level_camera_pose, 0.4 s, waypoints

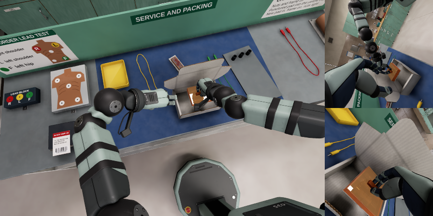R 160 653 276, 2 100 0, -24 0 97, 7, tips 12 29 104, 20 49 105, 5 49 105, -8 36 47. L -8 503 173, 18 95 27, -97 22 -14, 47, tips 13 -9 105, 20 -69 106, 5 -70 105, -8 -34 56. Base. Camera 779, -2 95 30, 100 2 0
R540663319502600500476500597007t500500500i500500500m500500500r500500500 L498626293518595527403522486047t500500500i500500500m500500500r500500500 B500500500

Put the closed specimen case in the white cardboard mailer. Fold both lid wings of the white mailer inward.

R540663319502600500476500597000t501513496i499494498m500493497 L496626303528577557405512530048t500501500r500499500
